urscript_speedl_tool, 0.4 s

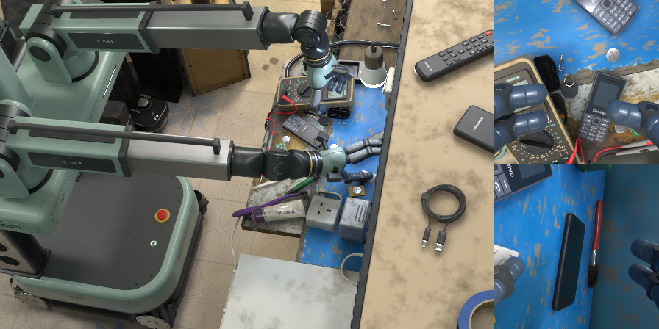R 102 1550 975, 90 39 19, 38 -92 7, 89, tips 0 -53 146, 12 52 147, -12 52 147. L 6 1500 1126, 12 99 -5, -49 2 -87, 43, tips 0 31 130, 12 -30 131, -12 -30 131. Camera 1614, -11 84 54, 99 13 0

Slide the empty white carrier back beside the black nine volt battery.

speedl(in_tool([-0.070, 0.014, 0.040, 0.01, -0.37, 0.16]), a=5) # right
rq_move(43) # right
set_thumb([0.000, 0.000, 0.000]) # right
set_index([0.000, 0.000, 0.000]) # right
set_middle([0.000, 0.000, 0.000]) # right
speedl(in_tool([0.000, 0.000, 0.000, 0.00, 0.00, 0.00]), a=5) # left
rq_move(168) # left
set_thumb([0.000, 0.000, 0.000]) # left
set_index([0.000, 0.000, 0.000]) # left
set_middle([0.000, 0.000, 0.000]) # left
